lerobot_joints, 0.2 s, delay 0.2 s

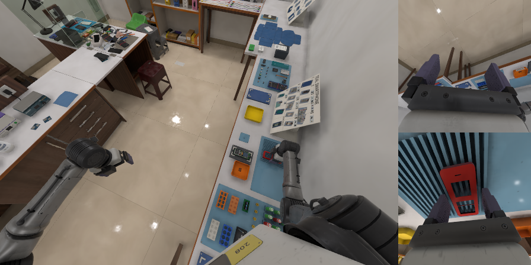R joints -13 14 46 84 19 -84 95, 199 -582 30, 0 0 -100, -63 77 0, 66. L joints 56 43 -65 108 67 -98 58, 488 209 328, 0 0 -100, 0 -100 0, 94. Torso joints 563. Base. Camera 215 -30 889, 39 -21 -89, -48 -88 0
{"right_j1.pos": -12.6, "right_j2.pos": 13.7, "right_j3.pos": 45.6, "right_j4.pos": 83.6, "right_j5.pos": 18.6, "right_j6.pos": -84.5, "right_j7.pos": 94.6, "right_grip.pos": 70, "left_j1.pos": 56.5, "left_j2.pos": 42.9, "left_j3.pos": -64.7, "left_j4.pos": 108.0, "left_j5.pos": 67.4, "left_j6.pos": -98.1, "left_j7.pos": 58.1, "left_grip.pos": 100, "t1.pos": 563.3, "forward.pos": 0.0, "left.pos": 0.0, "turn_left.pos": 0.0}

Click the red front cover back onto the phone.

{"right_j1.pos": -12.3, "right_j2.pos": 13.6, "right_j3.pos": 45.4, "right_j4.pos": 81.9, "right_j5.pos": 18.4, "right_j6.pos": -83.0, "right_j7.pos": 94.4, "right_grip.pos": 62, "left_j1.pos": 56.5, "left_j2.pos": 42.9, "left_j3.pos": -64.7, "left_j4.pos": 108.0, "left_j5.pos": 67.4, "left_j6.pos": -98.1, "left_j7.pos": 58.1, "left_grip.pos": 100, "t1.pos": 563.3, "forward.pos": 0.0, "left.pos": 0.0, "turn_left.pos": 0.0}
